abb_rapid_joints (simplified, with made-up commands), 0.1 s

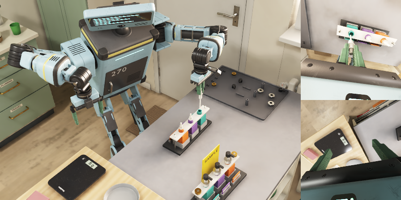R joints 9 125 25 116 122 -80 35, 403 -362 324, 0 0 -100, 0 100 0, 110. L joints 117 43 -81 105 -85 100 79, 488 201 247, 0 0 -100, 29 -96 0, 13. Torso joints 428. Base. Camera 1574 -738 1362, -67 40 -63, 55 83 -6
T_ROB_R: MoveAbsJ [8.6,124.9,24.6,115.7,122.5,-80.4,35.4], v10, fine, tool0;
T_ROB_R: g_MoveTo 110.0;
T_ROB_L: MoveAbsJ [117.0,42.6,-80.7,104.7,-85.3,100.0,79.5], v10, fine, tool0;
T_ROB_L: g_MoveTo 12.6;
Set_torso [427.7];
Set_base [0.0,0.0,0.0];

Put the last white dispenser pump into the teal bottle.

T_ROB_L: MoveAbsJ [116.5,42.6,-80.9,104.9,-85.8,99.5,79.6], v50, fine, tool0;
T_ROB_L: g_MoveTo 0.0;
Set_base [0.0,0.1,0.0];
